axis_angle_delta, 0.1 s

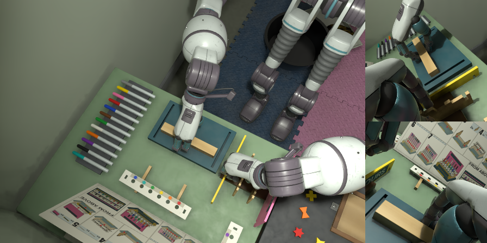R 611 -159 45, 3 0 -100, 99 12 3, 30, tips 22 33 152, 29 83 155, 6 83 154. L 632 54 95, -2 17 -99, -10 98 17, 14, tips 22 -40 153, 30 -73 155, 6 -75 155. Camera 927 46 1147, -30 -22 -93, -57 82 -1

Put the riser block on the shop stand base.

right position: 0.0 0.0 0.0; gripper: 4.7; thumb: 0.0 -1.0 0.1; index: 0.0 1.0 0.0; middle: 0.0 0.9 0.0
left position: 0.0 0.0 0.0; rotation: -0.27 -0.95 -0.17 0.1; gripper: 0.4; thumb: -0.1 -0.5 0.0; index: 0.0 0.6 0.0; middle: 0.0 0.5 0.0
